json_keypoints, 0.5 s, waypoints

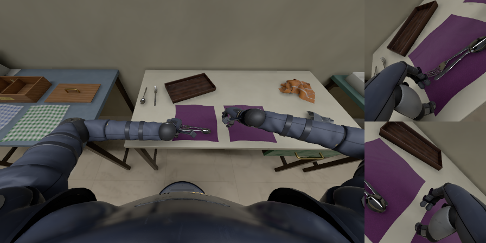R 485 -247 951, 3 0 -100, 99 13 3, 33, tips 15 23 124, 24 71 125, 6 71 126, -10 40 66, -21 39 60. L 442 26 909, 0 -1 -100, -99 17 0, 34, tips 15 -22 124, 24 -71 125, 7 -71 126, -10 -40 66, -21 -39 59. Base. Head 0 57. Camera 120 0 1523, 54 0 -84, 0 -100 0
{"right": {"points": [481.5, -247.3, 1071.0, 458.3, -250.3, 950.3, 511.2, -243.5, 951.8], "thumb": [14.9, 22.7, 124.1], "index": [23.7, 70.9, 125.3], "middle": [6.1, 71.3, 125.5], "ring": [-10.0, 40.2, 66.0], "little": [-21.4, 39.2, 59.6]}, "left": {"points": [442.5, 26.5, 1029.0, 415.8, 30.3, 909.0, 468.9, 21.3, 908.9], "thumb": [15.0, -22.3, 124.5], "index": [23.6, -70.9, 125.4], "middle": [6.7, -71.5, 125.7], "ring": [-10.2, -40.0, 65.8], "little": [-21.3, -39.1, 59.4]}, "base": [0.0, 0.0, 0.000], "head": [0.000, 1.001]}

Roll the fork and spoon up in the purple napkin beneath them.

{"right": {"points": [436.0, -197.7, 1029.5, 410.1, -202.6, 909.4, 462.8, -193.0, 909.6], "thumb": [15.0, 22.4, 124.2], "index": [23.6, 70.8, 125.3], "middle": [6.0, 71.2, 125.6], "ring": [-10.3, 40.3, 66.4], "little": [-20.7, 39.2, 59.3]}, "left": {"points": [442.6, 26.6, 1028.9, 415.9, 30.4, 908.9, 469.0, 21.4, 908.9], "thumb": [15.2, -22.3, 124.5], "index": [23.6, -71.0, 125.4], "middle": [6.6, -71.6, 125.6], "ring": [-10.3, -40.0, 65.6], "little": [-21.0, -39.0, 59.5]}, "base": [-0.1, 0.0, -0.001]}
